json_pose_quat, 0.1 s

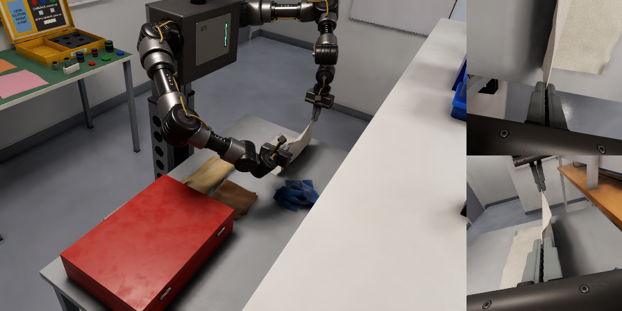R 558 -62 146, -8 97 -22, 100 8 -3, 2. L 544 214 152, 0 0 -100, -100 -5 0, 2. Base. Camera 1027 -1113 941, -45 66 -60, 80 60 7
{"right": {"position": [0.558, -0.062, 0.146], "rotation": [0.465, -0.537, -0.567, -0.417], "gripper": 0.002}, "left": {"position": [0.544, 0.214, 0.152], "rotation": [0.001, 0.724, -0.690, -0.001], "gripper": 0.002}, "base": [0.000, 0.000, 0.000]}

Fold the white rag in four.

{"right": {"position": [0.545, -0.063, 0.142], "rotation": [0.435, -0.507, -0.598, -0.443], "gripper": 0.003}, "left": {"position": [0.532, 0.213, 0.149], "rotation": [0.002, 0.724, -0.690, -0.001], "gripper": 0.000}}
